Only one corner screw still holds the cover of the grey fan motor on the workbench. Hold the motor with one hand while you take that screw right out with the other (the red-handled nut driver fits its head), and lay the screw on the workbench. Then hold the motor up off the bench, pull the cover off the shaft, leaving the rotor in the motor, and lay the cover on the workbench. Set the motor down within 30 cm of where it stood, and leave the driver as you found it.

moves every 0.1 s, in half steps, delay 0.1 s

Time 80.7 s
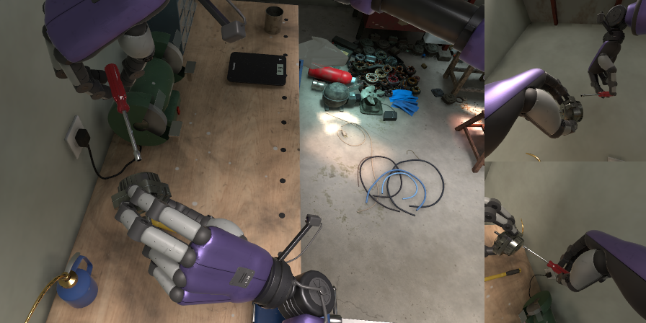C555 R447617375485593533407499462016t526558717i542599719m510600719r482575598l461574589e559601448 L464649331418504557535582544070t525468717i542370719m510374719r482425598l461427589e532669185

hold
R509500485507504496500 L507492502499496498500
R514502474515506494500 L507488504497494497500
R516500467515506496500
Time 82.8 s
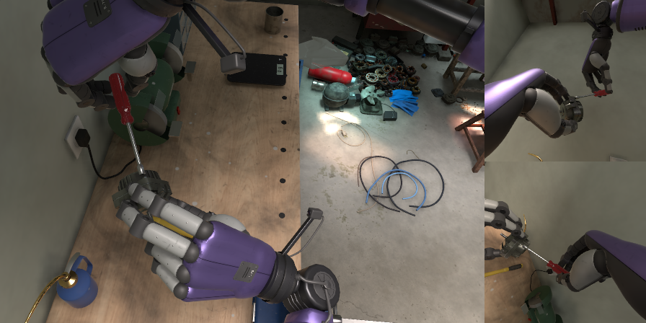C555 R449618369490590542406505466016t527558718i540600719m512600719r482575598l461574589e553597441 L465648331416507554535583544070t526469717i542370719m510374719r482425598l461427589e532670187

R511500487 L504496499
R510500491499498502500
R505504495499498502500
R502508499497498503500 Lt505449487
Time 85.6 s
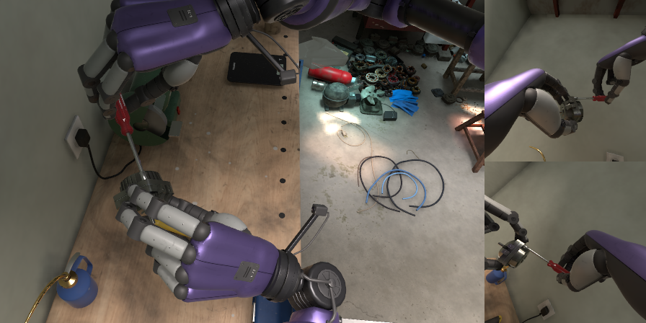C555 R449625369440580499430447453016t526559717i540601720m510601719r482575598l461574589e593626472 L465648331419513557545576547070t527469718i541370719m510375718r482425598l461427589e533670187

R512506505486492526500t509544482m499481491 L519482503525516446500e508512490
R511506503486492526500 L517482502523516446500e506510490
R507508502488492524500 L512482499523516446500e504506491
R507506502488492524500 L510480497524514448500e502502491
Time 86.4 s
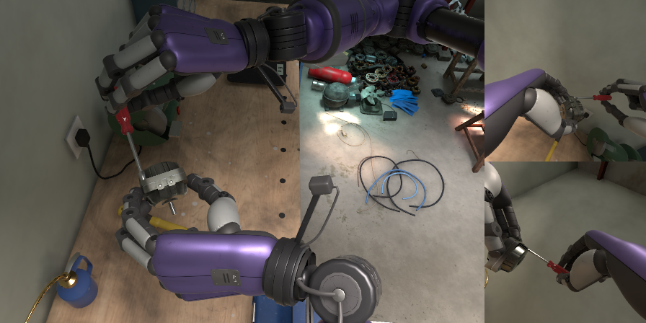C555 R450625370415548478464417458016t526559717i540600719m510600719r482575598l461574588e618647476 L473644333464540585590492542070t527469718i541370720m510375718r482425598l461427589e535674184

R502510501489494521500e500600452 L500482494521514453500
R504510501487494522500e498614438 L498480494521516453500
R504510501487494522500 L498480494523516453500
R502510501488494524500 L498482494522516451500e489480480
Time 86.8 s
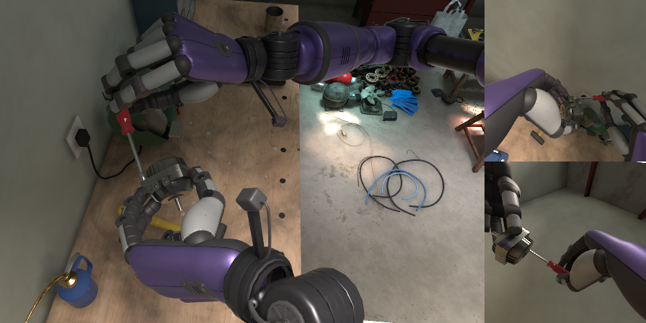C555 R451626370410531470482409463016t526559717i540600719m510600719r482575598l461574588e623669466 L474640333489534593584453527070t526469718i541370720m510374718r482425598l461427589e535674183

R501510502486496524500 L495484495524516448500e471450452
R500510500486496524500 L489482490524514448500e473452453
R501510498486494524500 L488486487524516448500e486472471
R502508499486494524500 L489484489524518450500e490476478
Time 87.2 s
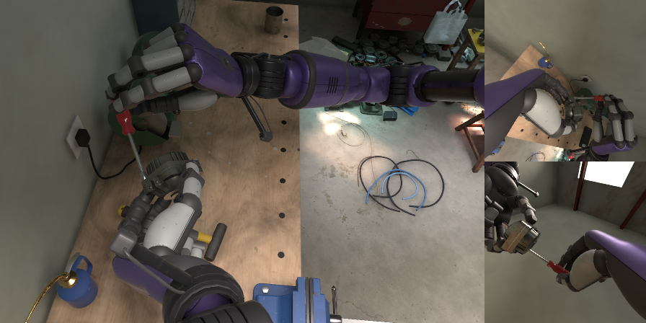C555 R451626370408510463501405470016t526559717i540600719m510600719r482575598l461574588e624692447 L474636332511516598559419507070t526468717i541370720m510374718r482425598l461427589e531667175

R500510500485494523500 L487488491524518450500e494488493
R498508499485494523500 L485490491524516450500t505449486i498527494e496496509
R498508499488494524500 L485496491524516448500e494494510
R498508499488494524500 L484496494524516450500e497500521
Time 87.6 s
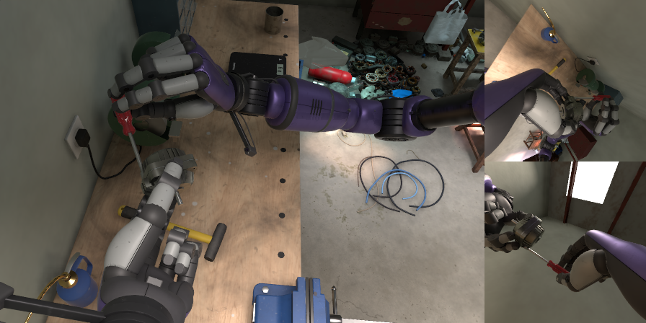C555 R451627371410489458521404479016t527559717i540600719m510600719r482575598l461574588e621704429 L473632330525492596522403486070t526468717i542370720m510374718r482425598l461427589e531665173

R496508499487492522500t508544483m499482492 L484498494524514450500e502512541
R495506497487492522500 L486502495524514448500
R495506497488492524500 L485504498525514448500
R495506497488492524500 L487506497526514450500
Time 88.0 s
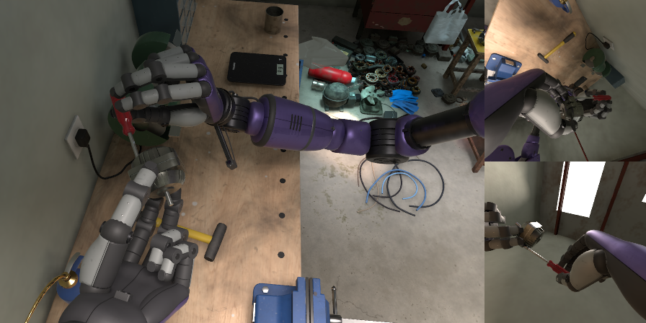C555 R451628371416469455540409489016t527559717i540600719m510600719r482575598l461574588e612709415 L469630328527465589480407469070t527468717i542369720m510374718r482425598l461427589e532669181

R495504497489494520500 L489508499523512455500
R495502495491494515500 L492506500519510464500
R499498496496496507500 L499504502513506478500
L503502503
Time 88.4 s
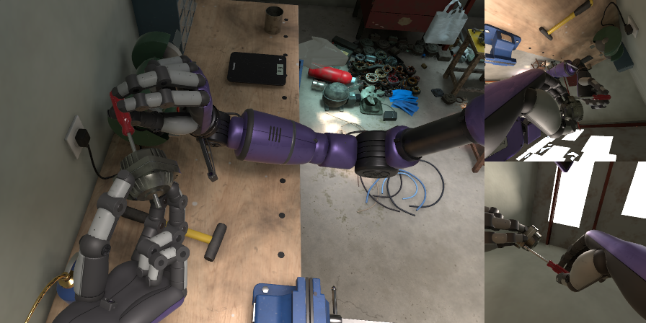C555 R450628371423455455552415497016t527559718i540600719m510600719r482575598l461574588e604710406 L466630326522446581452422461070t527468717i542369720m510374718r482425598l461427589e535673190

Lt503450487
hold
Rt507544482i496473489
R500496500
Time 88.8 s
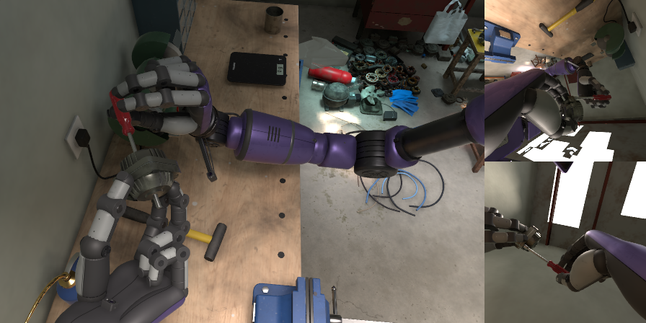C555 R451628371423456455551414496016t527558717i540600719m510600719r482575598l461574588e604709407 L466630326521446581452422460070t526468717i542369720m510374719r482425598l461427589e535674190

R498494507501500498500
R496492509503500495500
R497492513502502493500
R501492510507504486500 L509494502493496514500
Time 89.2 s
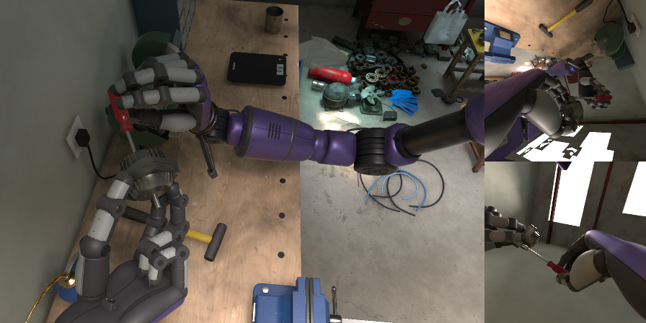C555 R449627372422458454549413495016t527558717i541600719m510600719r482575598l461574588e604709409 L466631327522446581452422460070t526468717i542369720m510374719r482425598l461427589e535674190

R503492503510508477500 L513492503486490533500
R508486500513510472500 L517488502479484547500
R512486497514510467500 L522490505475482554500
R508484500516512467500 L520492505472482557500
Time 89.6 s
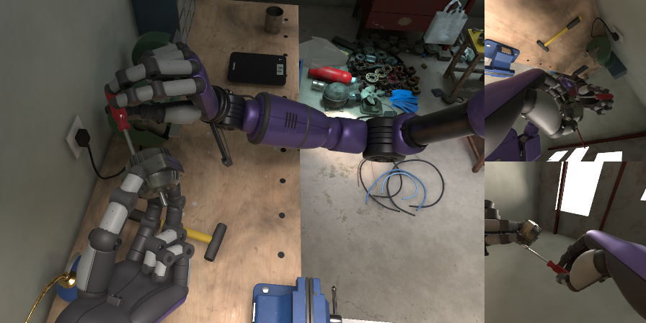C555 R448627373413477456532406486016t527558717i541600719m510600719r482575598l461574588e612707418 L468631328526461588477409466070t526468717i542369720m510374719r482425598l461427589e534672184

R506484500516512467500 L520494505472484557500
R506484500515510469500 L518496506474484557500
R508484498515510469500 L518500506475484554500
R508484498515510471500 L518500506476484550500
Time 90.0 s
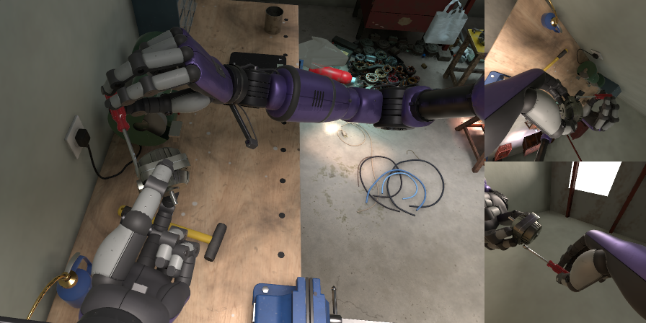C555 R448626373408505462505404474016t527558717i541600719m510600719r482575598l461574588e621697439 L472633330525490596522404485070t525468717i542370720m510374719r482425598l461427589e531665173

R506484498514508474500 L516502506477486545500
R504486499512506476500 L514502507480488542500
R504486499513506478500 L512504507481490538500
R504486499511506479500 L512504505483490536500
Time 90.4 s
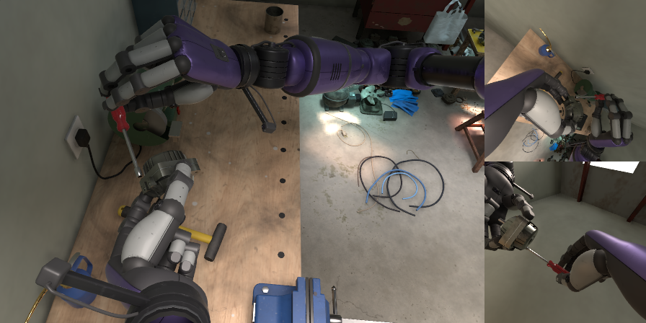C555 R448626372409530471481408465016t527558717i541600719m510600719r482575598l461574588e621670464 L473636331512515598558419506070t525468717i542370720m510373719r482425598l461427589e528658167

R504486499511504479500 L512502505484490535500e490482503
R504488499511504479500e458388544 L512504505484490535500
R502488501511504479500e458404530 L510504506486492533500
R504490499509504481500 L510506506485492529500
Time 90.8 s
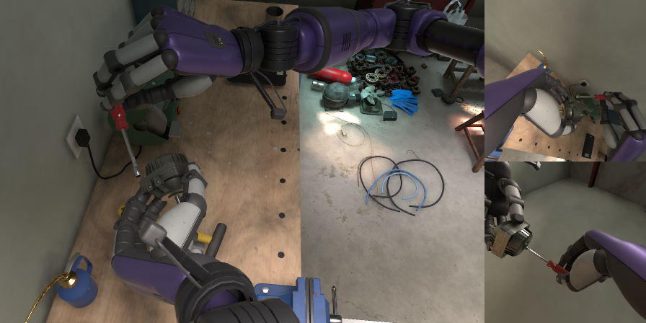C555 R447625372414547478464416459016t527558717i541600719m510600719r482575598l461574588e617647475 L474638332498528596577439519070t524468717i542370720m510373719r482425598l461427589e526655167

R502488499509502481500 L507506504487490528500
R501490498509502481500e452430506 L508504506487490530500
R499486496511500480500e448446497 L508506506487492530500
R498486494511500480500e444460490 L505506505487492528500
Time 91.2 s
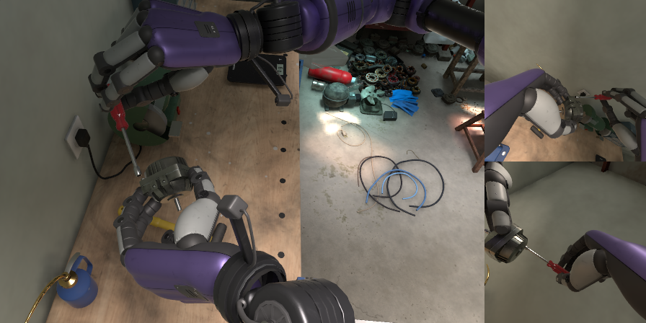C555 R447625372421558484453424456016t527558717i541600719m510600719r482575598l461574588e613635478 L474640333485535593586458529070t524468717i542370720m510373719r482425598l461427589e525654169

R496482493515502477500e431466481 L503510503483488538500
R497480488518506473500t506544483e410480466 L505514505477486547500
R498474484521508470500e393480454 L504516507475484554500e496498532
R500478484525508469500e387470447 L502516508476482556500e495498536
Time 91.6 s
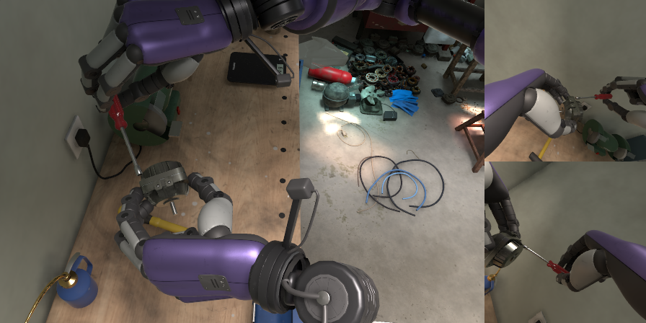C555 R446623371435576496436443449016t527558718i541600719m510600719r482575598l461574588e598625474 L472643333461540583590498543070t524468717i542370720m510374719r482425598l461427589e524653176

R498478484525510471500 L499516504477482556500e496500532
R500478485524514473500 L497516503477484554500t507450487e497498530
R503478487524518473500 L494516502475484554500e497496530
R505478486524520473500 L492512502475484554500e496492532
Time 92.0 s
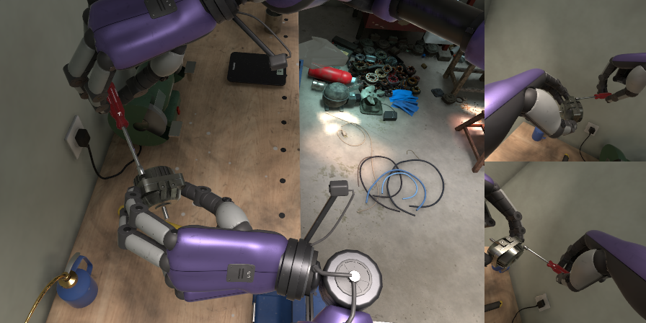C555 R446621370454587516421468448016t527558718i541600719m510600719r482575598l461574588e577615464 L469646332435531569575544550070t524468717i542370720m510374718r482425598l461427589e523652184

R505482488524522473500 L492512500477484554500e496492530
R506486490522522474500 L489510499477484554500e503506526
R506488492519522476500 L489508497479486547500e512528515
R507490494514518482500 L491506498483490538500e511526510
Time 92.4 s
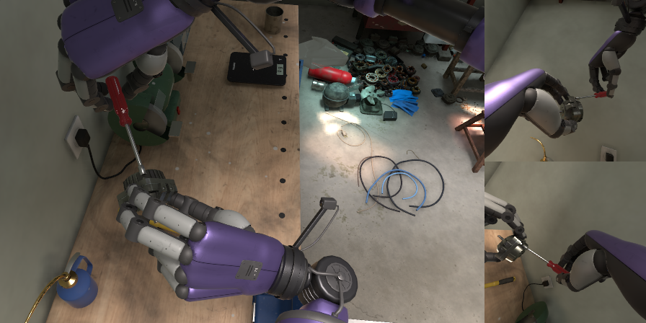C555 R449619370477591535409493458016t527558718i541600719m510600719r482575598l461574588e560603449 L465648331418512556543577547070t525468717i542370720m510374718r482425598l461427589e523653190

R507492496510512491500 L498502499491494521500
hold
R504496501501500502500
hold
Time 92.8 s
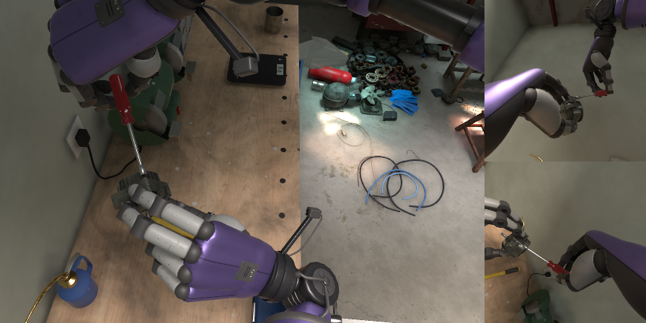C555 R449618370483590540407499463016t527558718i541600719m510600719r482575598l461574588e556600445 L464648331416506553534583544070t525468717i542370720m510374718r482425598l461427589e524654191

hold
R504498493 L501496498501500498500
R508498490501502502500 L504494499501498498500
R510496489
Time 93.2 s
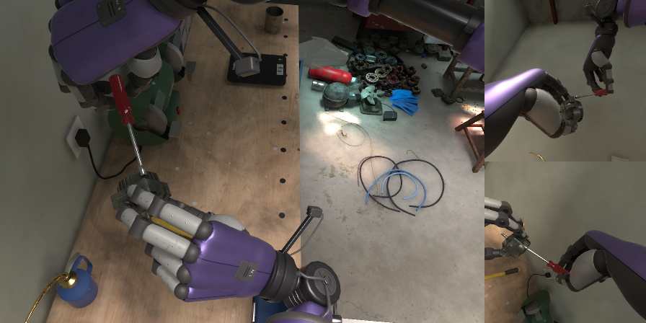C555 R450618369482590540407498463016t527558718i541600719m510600719r482575598l461574588e556600445 L464648331416508553536582545070t525468717i542370720m510374718r482425598l461427589e524655191

R510498489499498504500
R507502494
R504510499499498502500 L502496501501500502500
R500510500499498502500 L503496503
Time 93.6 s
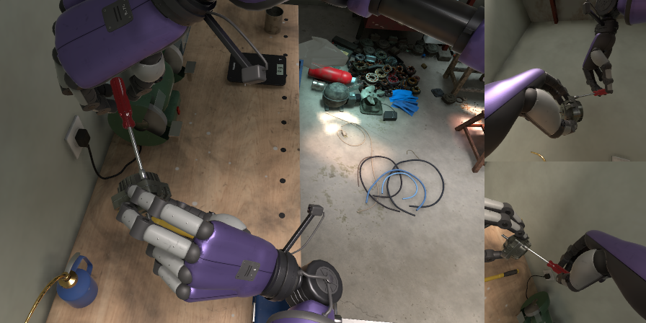C555 R450618368480590539407496463016t526558718i541600719m510600719r482575598l461574588e557601446 L465648331415508553536582545070t525468717i542370720m510374718r482425598l461427589e524655191

R502510499497498503500 Lt507449487
R501508504492496502500
R500510506486492502500
R498514509480492501500
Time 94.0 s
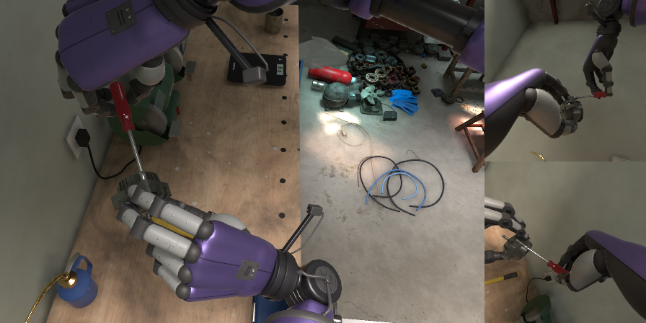C555 R449621368477591533409492460016t526558718i541599719m511600719r482575598l461574588e560605449 L465648331415507553535582545070t525468717i542370720m510374718r482425598l461427589e524655192

R497520511477492500500
R498514509480492503500
R503508503486494508500
R508502500491496513500 L506492500504502493500
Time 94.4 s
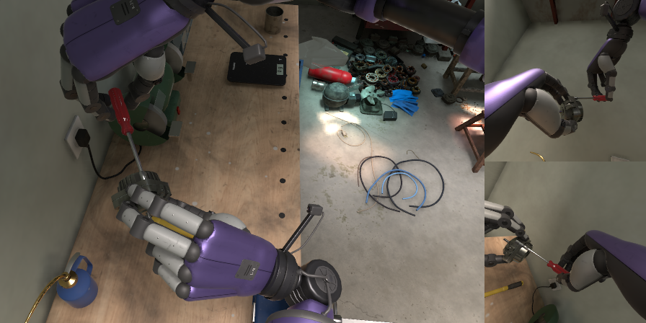C555 R448625369474595519411484456016t526558718i541600719m510600719r482575598l461574588e567612456 L464648331415507553535582545070t525468717i542370720m510374718r482425598l461427589e524655191

R510498499491496515500 L511490501509506479500
R513498501491494521500 L513488503516510465500e504508482
R513500503489492528500 L515486502521514453500e505508478
R516502504485490531500 L518484504524516448500e506510476
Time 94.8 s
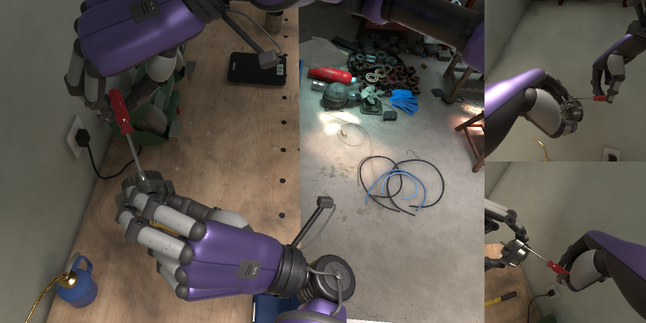C555 R448625369459590512417468454016t526558718i541600719m510600719r482575598l461574588e577618463 L466648332423522560557565550070t525468717i542370720m510374718r482425598l461427589e525657188

R516504504483490531500 L517482502524516448500e507512473
R514504505483490531500 L512480499524516448500e505508474
R512506505485490531500 L510480497524516448500e505508472
R512506505485490531500 L510480497524516450500e505506472
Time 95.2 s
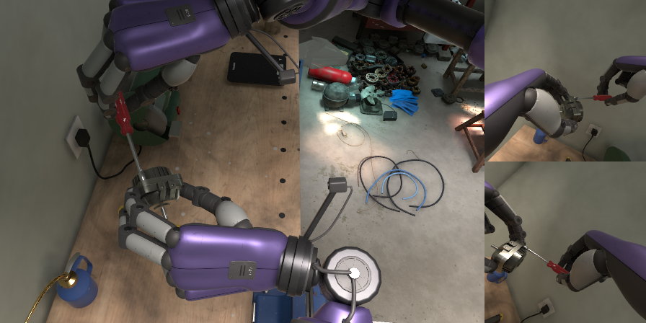C555 R449625369438579499431445454016t526558718i541600719m510600719r482575598l461574588e595627473 L470646333445538574583525549070t525468717i542370720m510374718r482425598l461427589e526659183

R512506505485490531500 L510478497522516451500e505504472
R511506503487490528500e546538511 L507478496521514455500e504504474
R509508504488492526500e534538503 L505482495520512458500e504504476
R509508502488492524500 L503486495519512462500e505504478
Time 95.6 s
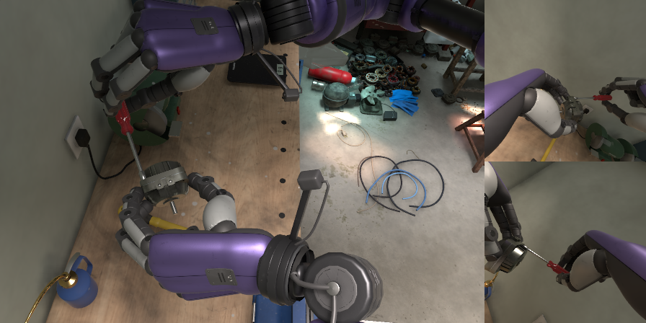C555 R450625370423563487448427455016t526558718i541599719m510600719r482575598l461574588e610634477 L473643333469541585590484541070t525468717i542370720m510374718r482425598l461427589e527660178

R507508502489492521500 L501484496517512464500e505504478
R506508500489494520500 L500484494516512467500e504502484
R506506500489494521500 L498484494516510467500e504504484
R506508500491494521500 L498488494516510465500
